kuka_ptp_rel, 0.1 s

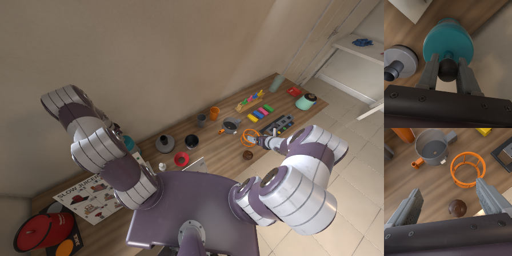R joints 40 -3 87 71 -86 -29 -138, 434 -357 254, 63 11 -77, 18 -98 0, 94. L joints 48 33 29 87 1 30 -67, 336 493 248, 1 -1 -100, 30 95 -1, 33. Torso joints 891. Base. Camera 11 8 953, 54 6 -84, 10 -99 0

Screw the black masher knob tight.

L: PTP_REL {A1 -0.07, A2 0.02, A3 0.05, A4 0.02, A5 -0.18, A6 -0.17, A7 0.40}
L: GRIP(0.0)
